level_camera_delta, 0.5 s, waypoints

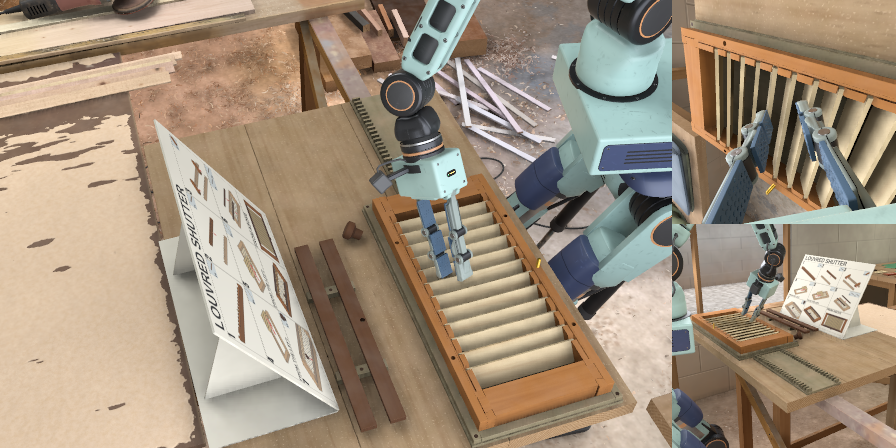R 157 977 829, 25 84 -48, -61 52 59, 32. Camera 1056, -2 73 69, 100 2 0

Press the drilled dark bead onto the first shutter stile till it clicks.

R429495461509441532500
